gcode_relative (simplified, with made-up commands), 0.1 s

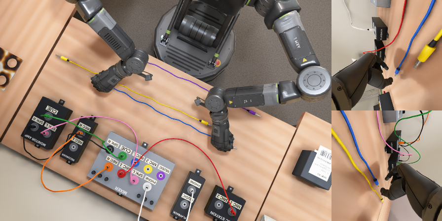R 554 -238 46, 0 -74 -67, 100 -1 0, 15, tips 15 26 124, 15 68 125, 6 43 74, -10 40 66, -22 40 59. L 554 337 45, 0 75 -67, -100 0 0, 15, tips 15 -26 125, 15 -68 126, 6 -43 75, -10 -41 66, -21 -39 60. Base. Camera 659 100 1150, -10 -4 -99, -44 90 1

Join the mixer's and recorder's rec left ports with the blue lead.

T1 G91 G1 X-0.4 Y-1.3 Z-1.0 A0.0 B0.0 C0.0 S14.8
T2 G91 G1 X0.5 Y-0.9 Z0.9 A0.0 B0.0 C0.0 S15.1
